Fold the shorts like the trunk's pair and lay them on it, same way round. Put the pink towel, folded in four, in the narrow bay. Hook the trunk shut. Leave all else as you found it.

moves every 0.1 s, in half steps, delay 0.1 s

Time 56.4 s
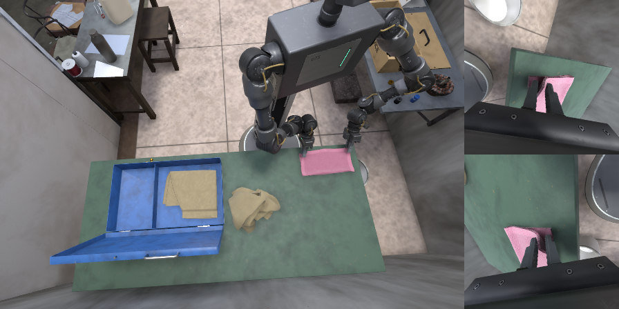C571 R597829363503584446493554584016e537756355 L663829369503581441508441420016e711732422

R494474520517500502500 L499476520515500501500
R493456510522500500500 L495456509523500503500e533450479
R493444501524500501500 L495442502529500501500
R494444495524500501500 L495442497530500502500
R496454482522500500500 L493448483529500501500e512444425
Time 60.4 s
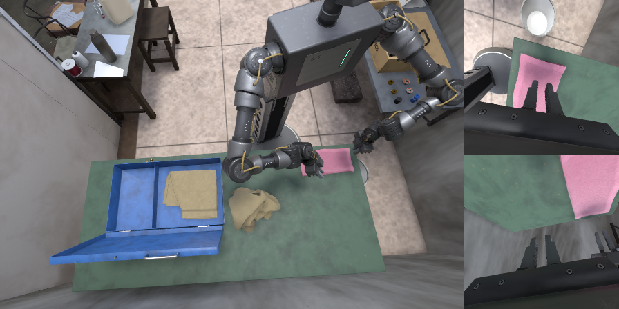C571 R600780319559575470524518595016e499714310 L659804359501600490509490401016e710706385

R380508496540526523500e461414480
R374504495538530527500e464418486
R371500496534534529500e466426491
R372494494529538531500e466434496
R377490497525540531500e470438498
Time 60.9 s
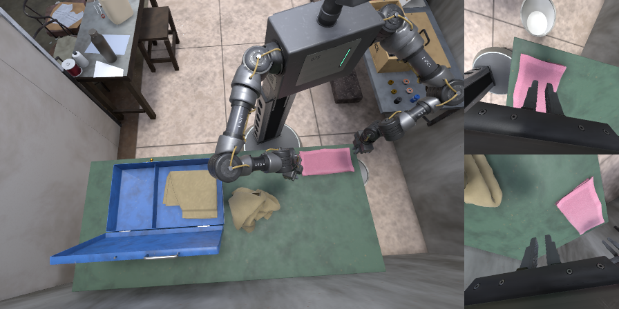C571 R566781319536593488548493587016e486691306 L659804359501600490509490401016e710706384

R386486499523540530500e472446501
R394484501519538528500e471452503
R405482500514536525500e475460505
R416482501511532522500e480464508
R431484502508528520500e487472504
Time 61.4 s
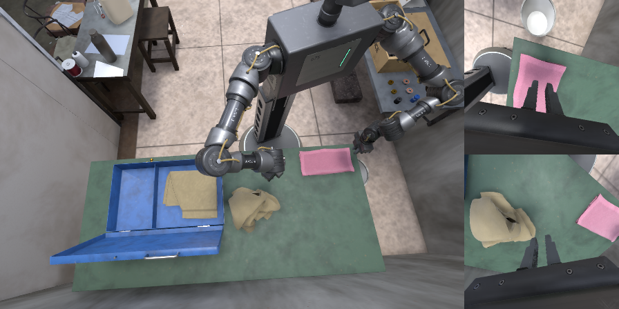C571 R542778319513599496573493568016e480681307 L659804359501600490509490401016e710706385

R446486504507522517500e490478502
R461490502505516512500e494484503
R475494500503510508500
R488496501
hold
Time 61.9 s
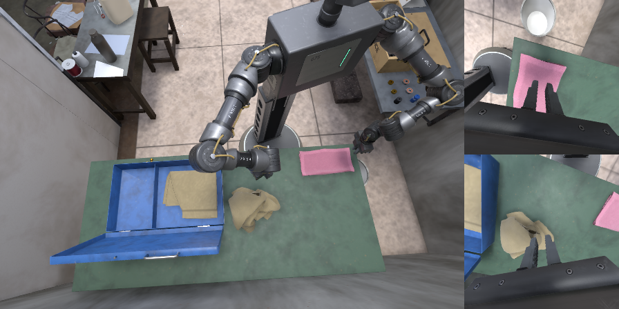C571 R529774319501600500585500553016e476676308 L659804359501600490509490401016e710706385

R500500500500500500500
hold
hold
L487504495502486501524
L472506492504470502500
L463508490504462502500
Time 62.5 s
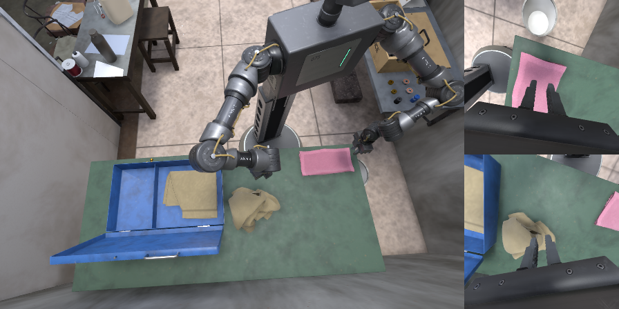C571 R528774319500600500585500553016e477675308 L657804358501600491515491402028e709707384

L463508490504462502500
L463508490504464502500
L463508490504462502500e466512471
L463508492505462503500
L464508490505464503500
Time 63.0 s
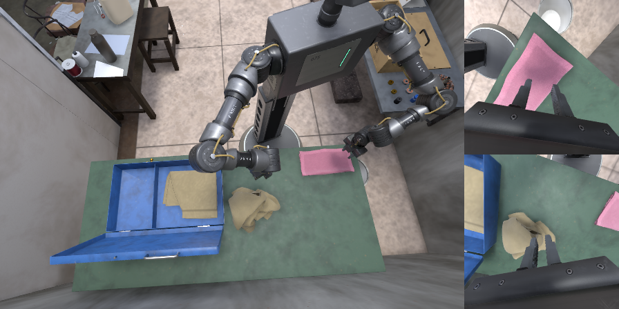C571 R528774319500600500585500553016e477675308 L648807356502600495546495412040e701711377

L463508490505464503500
L463508490504462502500
L463508490504462502500
L462510491504464502500
L453516491502464501500
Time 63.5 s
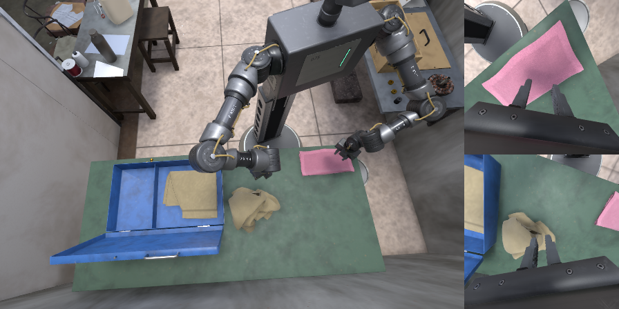C571 R528774319500600500585500553016e477675308 L639809353501600499572499431040e692715372

L445522494500464500500
L439526495500462500500
L437526495500462500500
L437526495500464500500
L439526495500464500500e442526490
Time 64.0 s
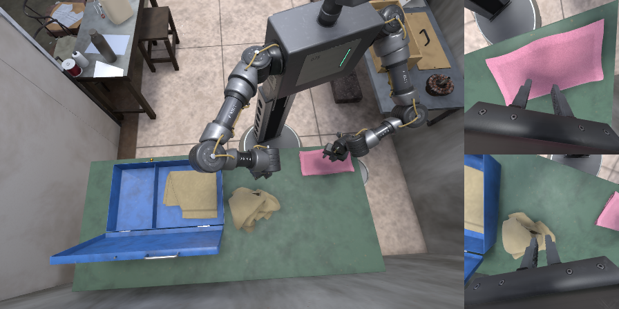C571 R528774319500600500585500553016e477675308 L624815351500600500591500458040e680723369

L439526495500464500500e441526492
L437526495500462500500e441528496
L437526495500464500500e442528499
L439528495498464499500e441526501
L439528495498464499500
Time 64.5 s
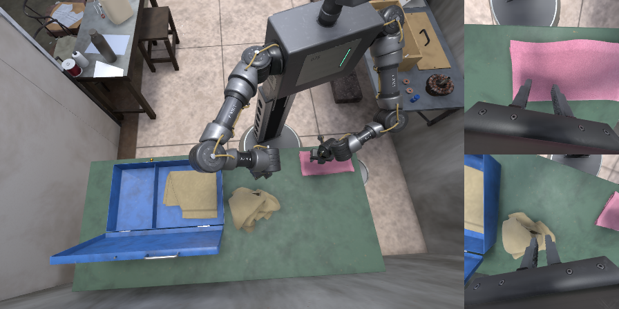C571 R528774319500600500585500553016e477675308 L609821350500600501599500488040e664730368

L442524495499464502500
L463514497499476502500
L487506500
hold
hold
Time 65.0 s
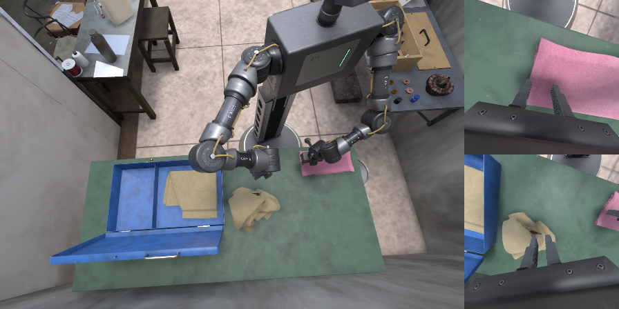C571 R528774319500600500585500553016e477675308 L599825349500600500600500509040e654735368

hold
L499510502
L501520503
L502528505
L503528504
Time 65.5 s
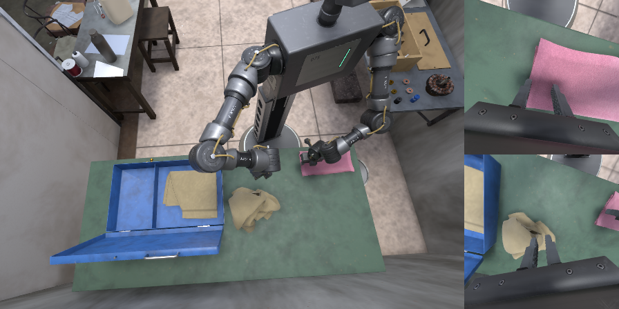C571 R528774319500600500585500553016e477675308 L600828350500600500600500508040e653735369

L501524503
L500520500
L500512500
hold
hold
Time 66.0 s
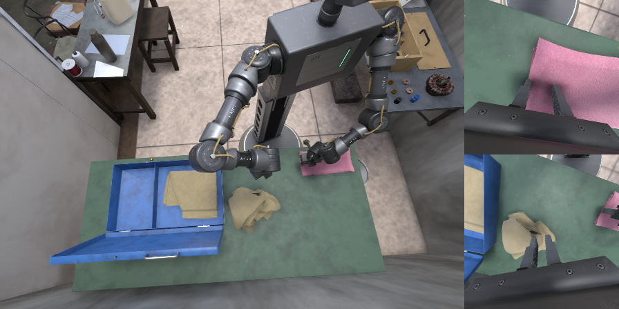C571 R528774319500600500585500553016e477675308 L600832350500600500600500508040e652737371

hold
L502504501500500500460
L508504502
L517504502
L524504501
L521504502
L514504503
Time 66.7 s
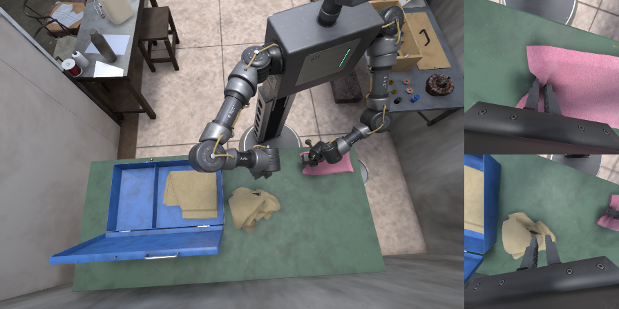C571 R528774319500600500585500553016e477675308 L603832350500600500600500508008e655737371

hold
hold
hold
hold
L511484501501500503500
L520460501500500504500e539480493
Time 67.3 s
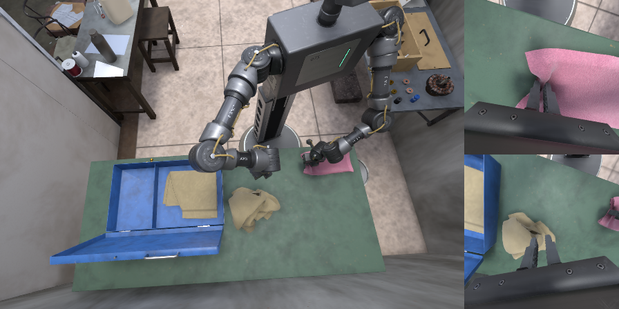C571 R528774319500600500585500553016e476675308 L604832350500600500600500508008e656737372

L524446501499500506500
L523444503501500507500
L527450505502500510500
L532456503500500513500
L535462502499500515500
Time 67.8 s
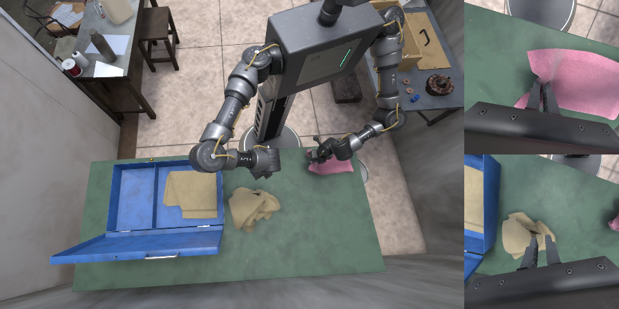C571 R528774319500600500585500553016e477675308 L609821351495600500599505509008e667733371

L537464503499500515500
L538462504499500515500
L538464504499500515500
L540474505500500518500
L543484504499500520500
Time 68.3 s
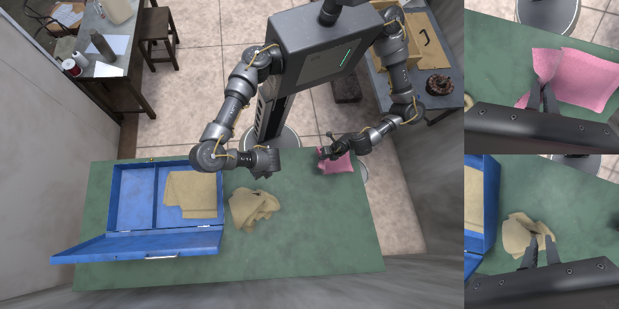C571 R528774319500600500585500553016e476675308 L618811352483598499598518508008e685728377

L545492505499500520500e567486548
L546492503499500520500
L546492503499500520500
L545494505500500522500
L542504506498500521500
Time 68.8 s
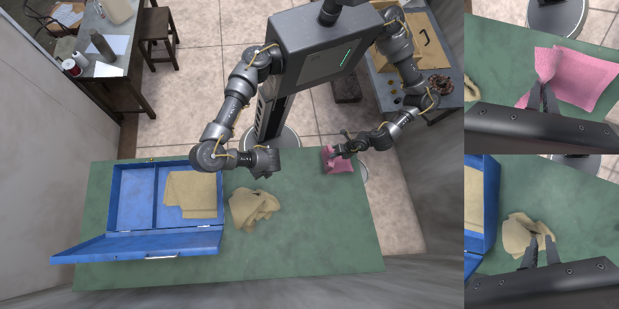C571 R528774319500600500585500553016e476675308 L630808353467594498594533508008e700725388

L541516503499500520500
L538524504499500520500
L537526503498500521500
L537526503498500521500
L534524504499500520500
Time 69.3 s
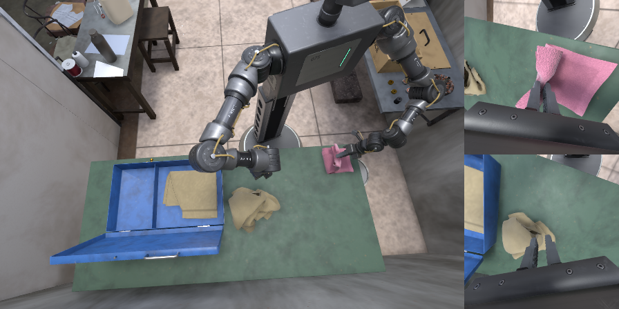C571 R528774319500600500585500553016e476675308 L639812354451587497587549508008e708725399

L523514503
hold
hold
hold
hold
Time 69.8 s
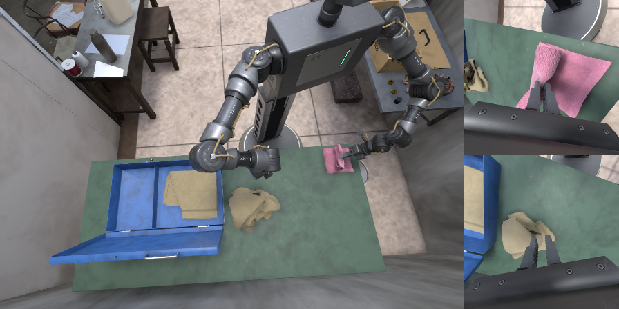C571 R528774319500600500585500553016e477675308 L644815354444583497583556507008e709726403

hold
hold
L500500500499500502500
hold
L504504502500500504500
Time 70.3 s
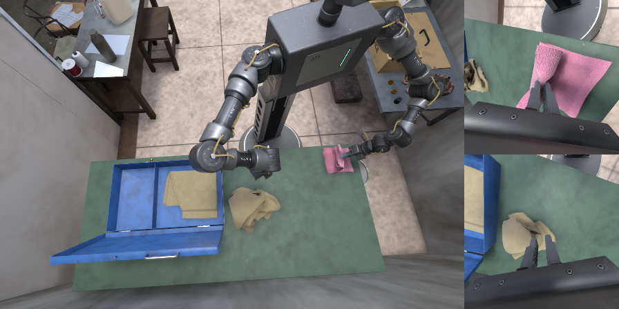C571 R528774319500600500585500553016e477675308 L644815354444583497583556507008e709726403

L512514502501500512500
L523526503500500518500
L528532503498500521500
L526534502498500521500
L521530502499500515500
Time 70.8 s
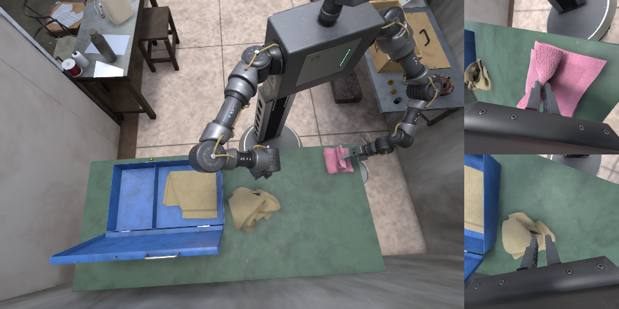C571 R528774319500600500585500553016e477675308 L649821355435576497575565507007e708728404

L519526503499500511500
L517524502501500507500
L514522503499500506500
hold
L504504502
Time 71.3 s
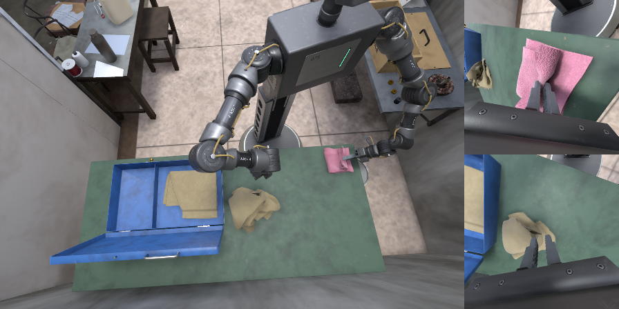C571 R528774319500600500585500553016e477675308 L653827355429570496570571506007e704731402

hold
hold
L500492500502500501526
L500484500
L500484500
L502490501
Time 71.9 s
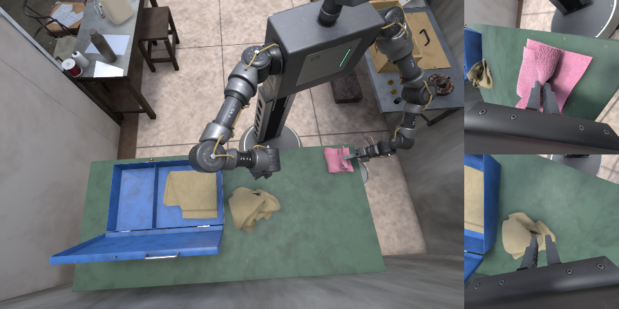C571 R528774319500600500585500553016e477675308 L653826355429570496570571507010e705731402

hold
L500498500
hold
hold
hold
